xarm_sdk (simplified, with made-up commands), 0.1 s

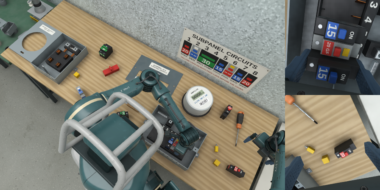R 529 -346 1022, 0 0 -100, -4 -100 0, 110. L 321 -105 898, 0 1 -100, 96 26 0, 75. Base. Camera 26 -137 1977, 28 31 -91, 76 -65 1
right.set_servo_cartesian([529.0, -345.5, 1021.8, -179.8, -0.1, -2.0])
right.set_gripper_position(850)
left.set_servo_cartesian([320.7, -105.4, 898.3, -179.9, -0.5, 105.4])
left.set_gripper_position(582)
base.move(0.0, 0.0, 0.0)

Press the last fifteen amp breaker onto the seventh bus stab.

right.set_servo_cartesian([528.8, -345.5, 1021.9, -179.8, -0.2, -2.0])
left.set_servo_cartesian([320.1, -104.9, 878.2, -179.9, -0.5, 105.3])
left.set_gripper_position(506)
